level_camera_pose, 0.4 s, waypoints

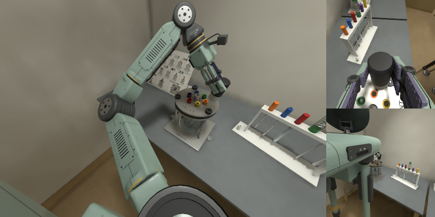R 204 244 372, 58 71 -39, -56 1 -83, 41. Base. Head 22 45. Camera 1353, 0 70 71, 100 0 0
R551561343558571461444501417041 B500500500 E500500

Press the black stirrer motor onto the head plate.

R539561358568558455444500417032
